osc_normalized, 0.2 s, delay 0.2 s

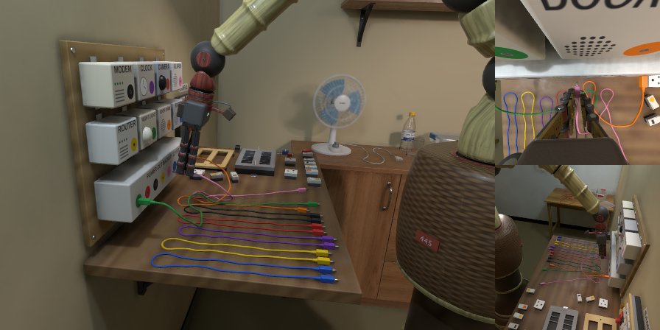R 682 -364 127, 17 -10 -98, -46 -89 0, 11. Base. Camera 859 451 405, -38 -87 -31, -92 38 4

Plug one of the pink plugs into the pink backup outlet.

[0.035, -0.020, 0.011, -0.008, -0.023, 0.000, 1.00, 0.000, 0.000, 0.000]
